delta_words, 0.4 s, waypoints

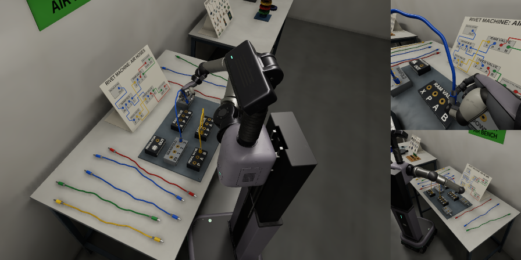R -7 1002 1065, 3 75 -66, -99 13 10, 3, tips 17 28 91, 15 48 92, 6 38 52, -8 35 47. Base. Camera 1118, 3 76 65, 100 -4 0

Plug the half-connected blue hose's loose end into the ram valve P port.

R left 34 down 10 near 48 tipnear 15 ccw 10 tipleft 6 close 3t501525479i506476479m500499501r500499501 B500500500
